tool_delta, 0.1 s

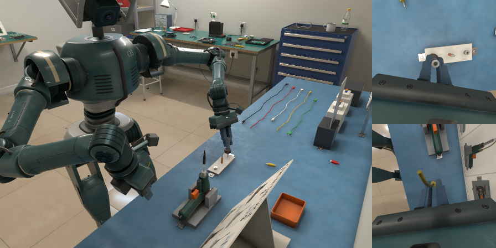R -102 485 541, 25 91 33, 81 -1 -59, 11. L 170 598 960, 21 94 -28, -81 1 -58, 12. Base. Camera 1477, 0 47 88, 100 0 0

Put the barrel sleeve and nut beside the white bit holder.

R500500500500500500489 L496501513500500500488
